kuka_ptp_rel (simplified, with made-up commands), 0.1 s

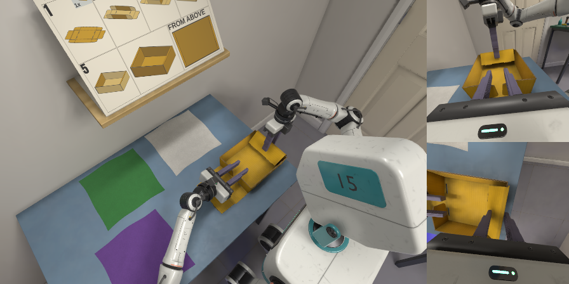R joints 72 61 -49 116 -82 109 60, 393 -265 56, 1 14 -99, -9 -99 -14, 36. L joints 56 34 -63 106 -65 43 -52, 408 -98 64, -8 -96 -26, -100 9 0, 35. Torso joints 192. Base. Camera 183 332 969, 36 -41 -84, -73 -69 2

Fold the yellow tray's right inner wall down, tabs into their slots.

R: PTP_REL {A1 1.00, A2 -0.09, A3 -1.40, A4 0.22, A5 -0.20, A6 -0.10, A7 0.33}
R: GRIP(36.1)
L: GRIP(36.2)
